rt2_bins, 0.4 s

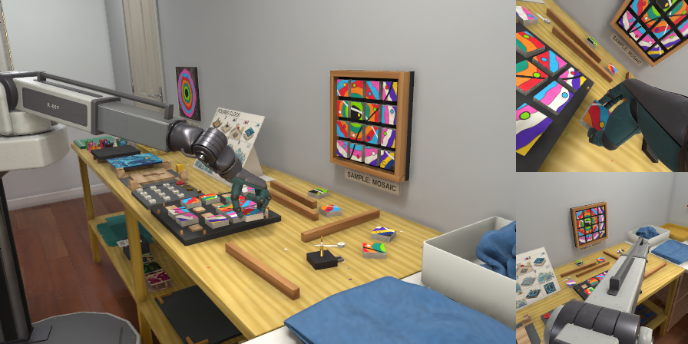R 672 -390 871, 0 0 -100, 96 29 0, 47, tips 16 17 122, 23 80 124, 6 78 123, -8 28 67, -17 30 58. Base. Camera 448 -1498 1289, 21 94 -26, 97 -23 -4

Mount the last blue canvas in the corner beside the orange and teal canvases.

0 126 167 142 127 128 184 168 128 128 128 128 128 128 128 128 128 128 128 125 128 129 127 128 128 128
